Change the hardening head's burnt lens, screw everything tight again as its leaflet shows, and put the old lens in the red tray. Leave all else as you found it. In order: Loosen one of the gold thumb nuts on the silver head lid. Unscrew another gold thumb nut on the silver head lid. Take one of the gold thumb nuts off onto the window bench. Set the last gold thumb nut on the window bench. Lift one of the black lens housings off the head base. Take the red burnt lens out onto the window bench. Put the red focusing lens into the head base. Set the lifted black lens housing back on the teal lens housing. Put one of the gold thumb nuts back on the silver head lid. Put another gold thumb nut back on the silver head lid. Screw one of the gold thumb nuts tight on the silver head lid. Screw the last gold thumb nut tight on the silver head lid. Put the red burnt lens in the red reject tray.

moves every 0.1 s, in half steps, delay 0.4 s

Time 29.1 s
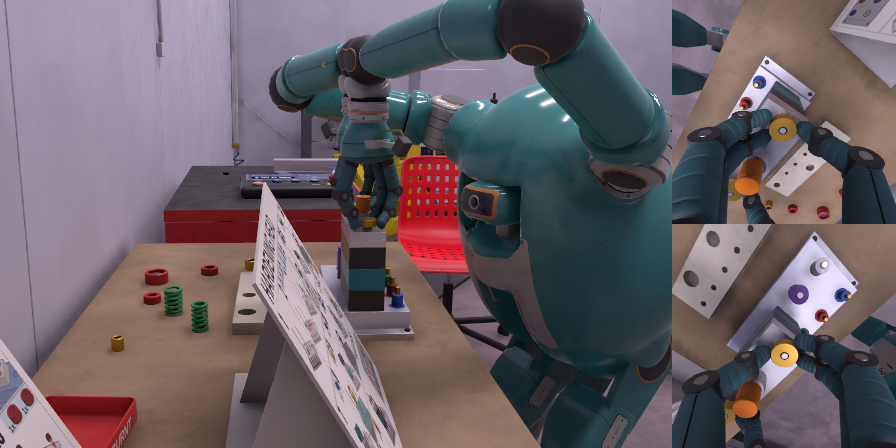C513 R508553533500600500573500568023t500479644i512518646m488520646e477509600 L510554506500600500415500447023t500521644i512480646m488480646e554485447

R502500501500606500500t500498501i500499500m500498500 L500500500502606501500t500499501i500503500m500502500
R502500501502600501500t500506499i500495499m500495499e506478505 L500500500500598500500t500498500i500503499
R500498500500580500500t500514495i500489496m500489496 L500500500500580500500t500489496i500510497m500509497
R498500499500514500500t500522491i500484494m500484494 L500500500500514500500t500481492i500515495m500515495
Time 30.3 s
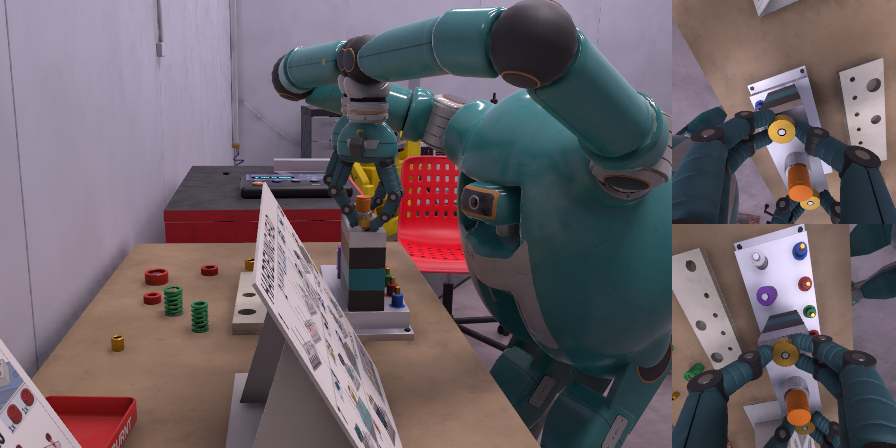C513 R508553533500600500600500500018t500482644i512516645m488517646e478504602 L510554506500600500402500520017t500518644i512483646m488482646e552491444

R502500501500420500500t500499500i500501500m500501500e498508496 L499500502500420500500t500501500i500499500m500499500
R502500501500484500500t500498500i500502500m500502500 L499500502500484500500t500502500i500498500m500498500
R499500502500554500500 L498500503500554500500t500501499m500498500e496506499
R499500502500590500500 L499500502500590500500
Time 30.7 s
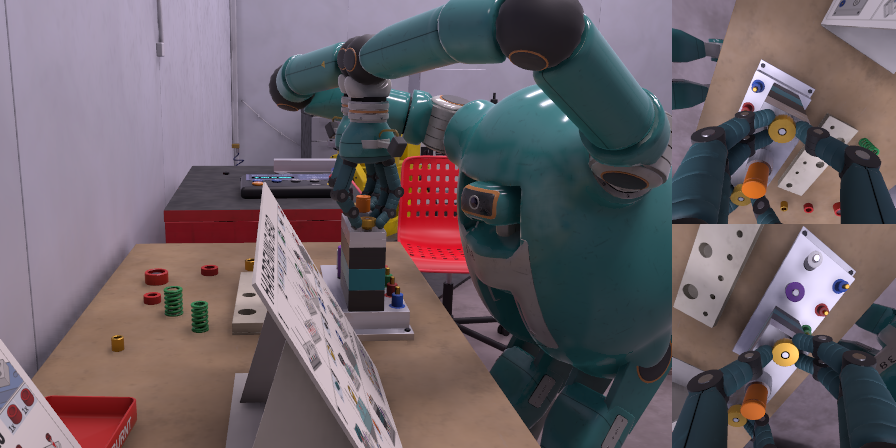C513 R508553533500600500569500572019t500481645i512516646m488517646e477508600 L510554505500600500418500443018t500518644i512483646m488483646e554486446

R500500500500604500500t500501499 L500500500500604500500
R500500500502608501500 L500502500502606501500
R500500500502608501500e506476505 L500500500502608501500t500499500e492522494
R500500500500608500500 L500500500500608500500
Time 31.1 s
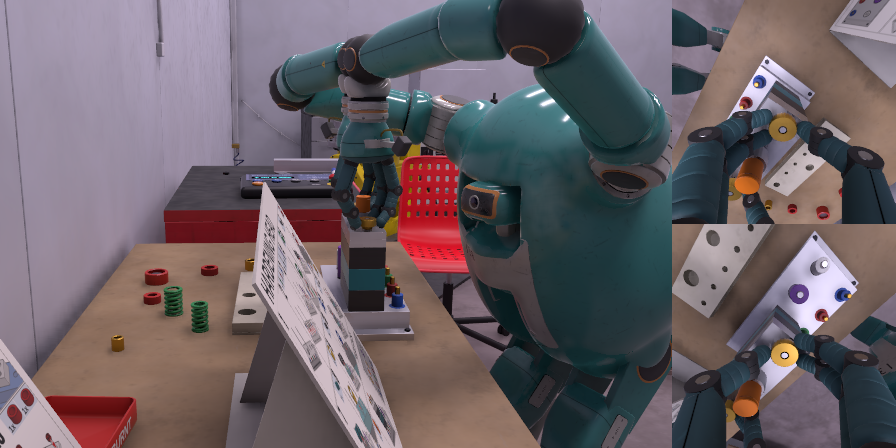C513 R508553533500600500573500569024t500478645i512518646m488520646e477508600 L510554506500600500415500447023t500521644i512480646m488481646e554485447

R502500501500606500500t500501501i500499500m500498500 L499500502500606500500t500499502i500502501m500502501
R500500503500598500500t500502500i500498500e508478506 L500500500500600500500t500500501i500502500m500501500e492518497
R500500500500580500500t500510497i500492498m500492498 L500500500500580500500t500491497i500508497m500508497
R500498500500514500500t500518493i500486495m500485495 L500500500500514500500t500483492i500514494m500514494
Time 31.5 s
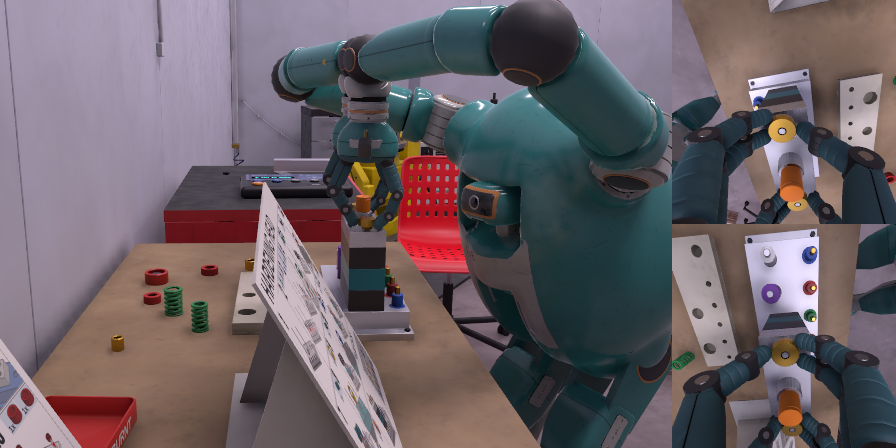C513 R508553533500600500600500494023t500479644i512518646m488520646e478504601 L510554506500600500403500525023t500520644i512480646m488480646e552490445

R498500499500446500500t500520491i500485494m500483493 L500500500500446500500t500482492i500514495m500514495
R498500499500410500500t500520492i500484494m500483494e494516498 L500498500500408500500t500482492i500513495m500514495
R500498500500396500500t500518492m500485494 L500498500500394500500i500513495m500515495
R500498500500392500500t500517493i500486495m500485495 L502498501500392500500t500481492i500515495m500516495
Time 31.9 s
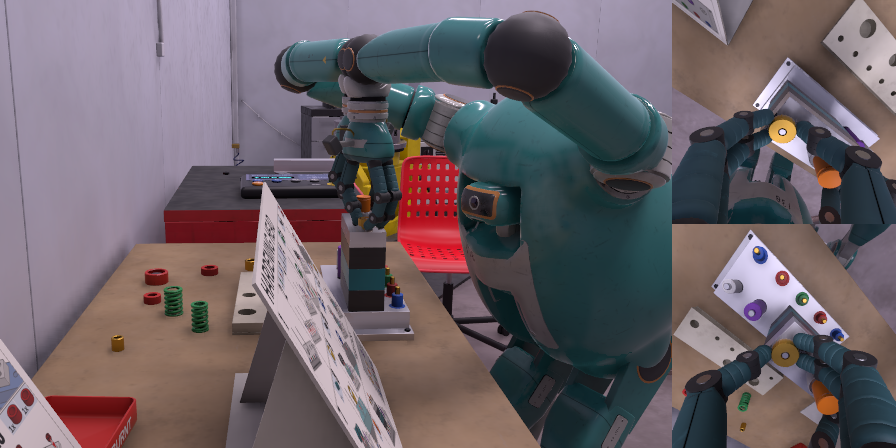C513 R508553533500600500577500437020t500480644i512516646m488518646e479500603 L510554506501600500437501577019t500519644i512483646m488482646e550494444

R500500500498392499500t500516493i500487495m500486495e495520493 L500498503500394500500e508472512
R500498500498392499500t500515494m500487496 L500498503500394500500m500516494
R500498500500394500500t500511496i500491497m500490497 L500498503500394500500t500486494i500511496m500512496
R500500500500400500500t500504499i500497499m500497499 L500500503500400500500t500495498i500504499m500504499
